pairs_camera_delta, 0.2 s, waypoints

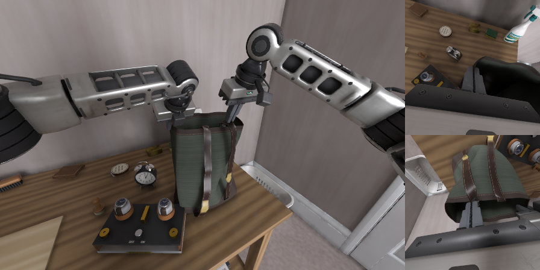R 86 -54 447, -19 64 75, -89 21 -41, 2. L -111 -31 496, -31 45 84, 87 -22 44, 2. Base. Head -12 27. Camera 1333, 0 -89 -45

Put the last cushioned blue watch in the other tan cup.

R: position x=-2 y=-2 z=-1 rotation rx=+0.1 ry=+0.0 rz=+0.0 grip=+3 | L: position x=-1 y=-1 z=-2 rotation rx=+0.2 ry=+0.1 rz=-0.3 grip=-2 | base forward=+0 left=+0 turn_left=+0.0 | head pan=-0.2 tilt=+0.0
